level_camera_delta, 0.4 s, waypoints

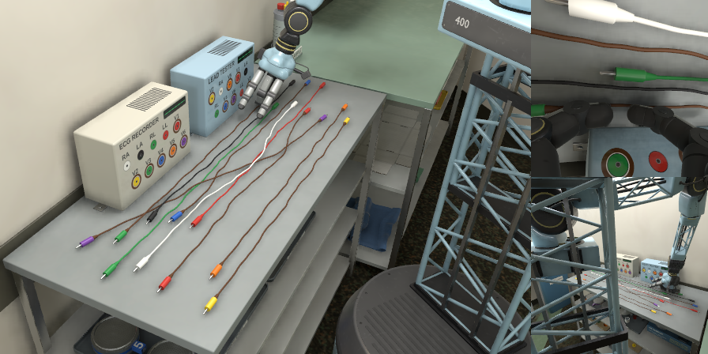R 18 782 1517, -34 94 -6, -28 -16 -95, 14, tips 0 -19 157, 30 125 156, 0 19 160, -30 125 157. Base. Camera 790, 2 57 82, 100 -4 0

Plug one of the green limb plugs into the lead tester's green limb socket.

R511501525500500500505t500495503i500501499m500500500r500501499 B500500500
